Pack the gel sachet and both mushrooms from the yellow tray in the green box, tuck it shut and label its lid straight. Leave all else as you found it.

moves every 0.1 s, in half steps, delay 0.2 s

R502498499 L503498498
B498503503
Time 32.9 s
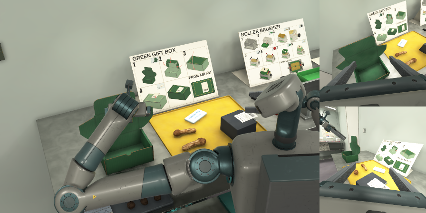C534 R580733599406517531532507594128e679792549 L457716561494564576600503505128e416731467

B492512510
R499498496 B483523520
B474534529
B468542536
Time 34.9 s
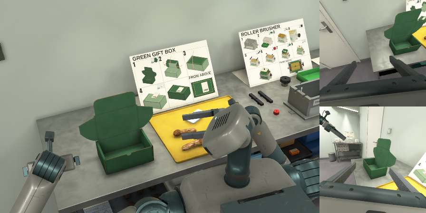C534 R508733559402517506507507600128e617792535 L399716491475564572595503530128e383731390

hold
hold
R515504507498502497500
R527514518496504491500
R552528537492508481500
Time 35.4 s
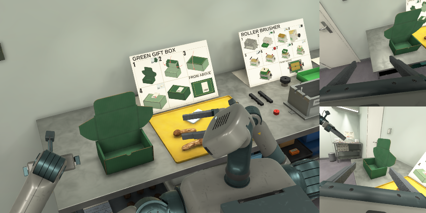C534 R509733560402518507508507599128e617792535 L399716491475564572595503530128e383731390

R572538555488510472500
R588544570486514466500
R594542583485516461500
R593536591486520459500
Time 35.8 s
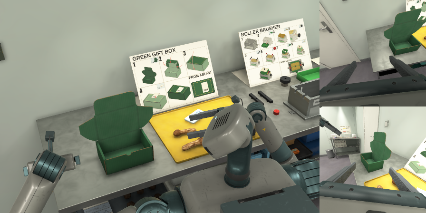C534 R518739567406531510514512598128e627786538 L399716491475564572595503530128e383731390

R587530598486520459500
R579520606486522459500e526418548
R569512610487522460500e508416553
R555504618489524459500e486412561
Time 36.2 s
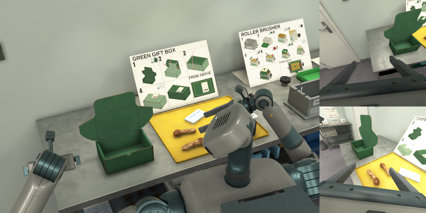C534 R533745584417553516528515595128e636773544 L399716491475564572595503530128e384731390

R542498620490524461500
R523496621491526460500
R507498619491526460500
R490512612493528461500
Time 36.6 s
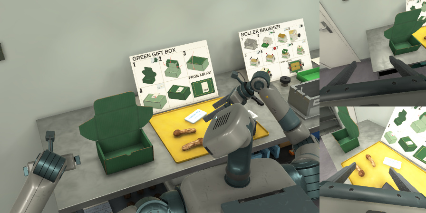C534 R540745604434572521543513589128e633758555 L399716491475564572595503530128e384731390

R476528602493528461500e422422549
R467548586494528463500e427434539
R463560570494526467500e427448531
R468558549496522473500e438472519
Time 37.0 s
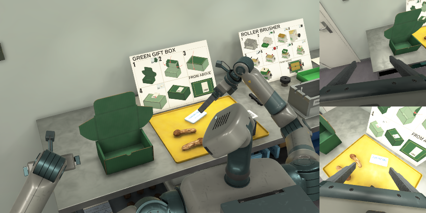C534 R537751623458587526561506579128e620744564 L399716491475564572595503530128e384731390

R476546529497516482500e449490511
R486528515500508490500
hold
hold
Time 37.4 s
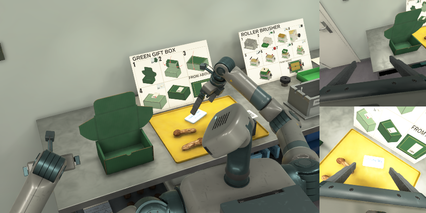C534 R533758629469591527567501574128e612740566 L399716491475564572595503530128e383731390

hold
R501498497
hold
hold
hold
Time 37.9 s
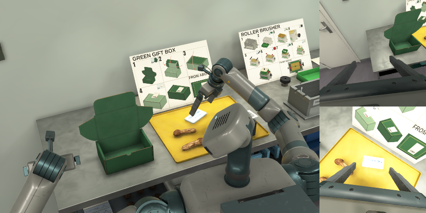C534 R532758629470591528567500574128e611740566 L399716491475564572595503530128e384731390

R503496498
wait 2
R500504500
R498514504
R494530509
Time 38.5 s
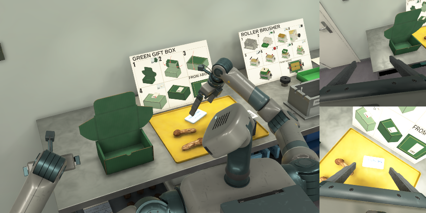C534 R532758629470591528567500574128e611740566 L399716491475564572595503530128e384731390

R489544515
R487552519
R485556520
R487550516
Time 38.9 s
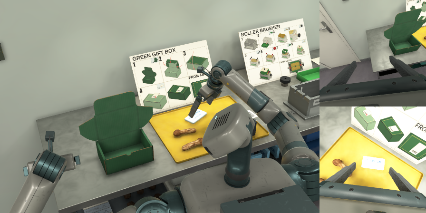C534 R531763630470591527567500574128e610743566 L399716491475564572595503530128e384731390

R489542512500500500497
R492530510
R495520506500502500497
hold
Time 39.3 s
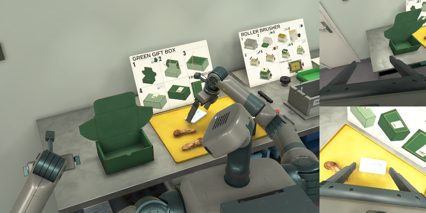C534 R528772633470592527567500574125e608746565 L399716491475564572595503530128e384731390

R500502500501500502497
hold
R503498498500500500497
R503498498500500500500
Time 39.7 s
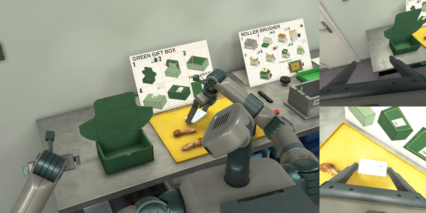C534 R528774634470591527568500574119e607746565 L399716491475564572595503530128e384731390

R502498499500500500497
R502498499
R502498499500500500497
hold
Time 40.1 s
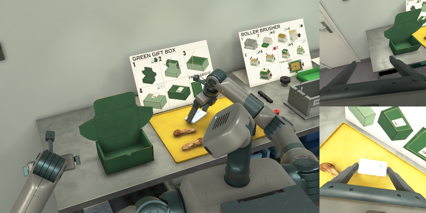C534 R528774634470591527568500574113e607746565 L399716491475564572595503530128e384731390

R502498499500500500497
hold
hold
R503486498500500500497
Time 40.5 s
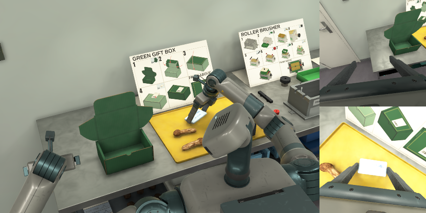C534 R528774634470591527568500574108e607746565 L399716491475564572595503530128e384731390

R504472495
R507448493
R505428487
R497416475501500502500
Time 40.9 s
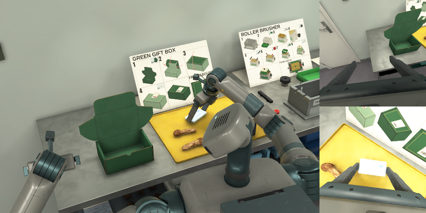C534 R528771634470592527568500574106e607744566 L399716491475564572595503530128e384731390

R482418457e482470510
R460432435e471480508
R439450416498502501500e476476507
R425466403498504501500e477466509
